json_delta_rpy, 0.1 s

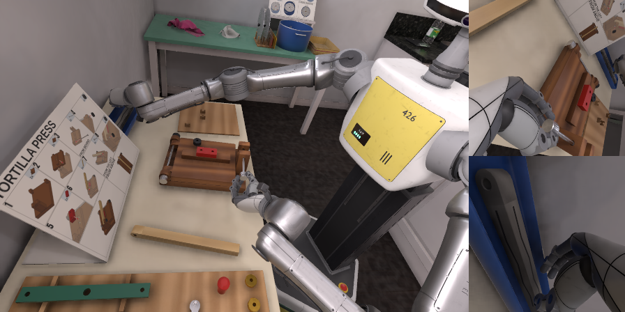R 796 -624 51, -25 -70 -66, 94 -33 -1, 33, tips 15 27 134, 25 76 135, 7 76 135, -11 45 65. L 473 -84 106, -32 -94 -9, -63 14 77, 17, tips 16 -35 134, 26 -68 135, 7 -68 135, -12 -47 60. Base. Camera 751 352 663, -34 -65 -68, -93 33 15

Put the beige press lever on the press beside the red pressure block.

{"right": {"position": {"x": -3.4, "y": 9.6, "z": 9.5}, "rotation": {"roll": 1.4, "pitch": -0.7, "yaw": 1.9}, "grip": 0.38, "ring": {"ring_x": 0.0, "ring_y": -0.5, "ring_z": 1.3}}, "left": {"grip": 0.02}}
